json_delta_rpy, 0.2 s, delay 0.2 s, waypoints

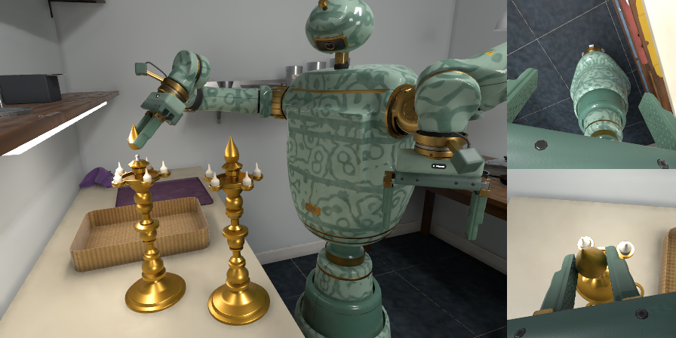R 578 -118 395, 70 5 -71, 8 -100 0, 31. L 257 365 284, -1 0 -100, 57 -82 0, 110. Base. Camera 741 592 523, -53 -80 -28, -83 56 -3

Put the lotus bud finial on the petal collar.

{"right": {"position": {"x": -0.4, "y": -0.5, "z": -6.5}, "grip": 0.00}, "left": {"position": {"x": -0.6, "y": -0.5, "z": 0.0}, "rotation": {"roll": 0.1, "pitch": -0.6, "yaw": -0.1}}, "base": {"forward": 0.3, "left": 0.6, "turn_left": -0.1}}
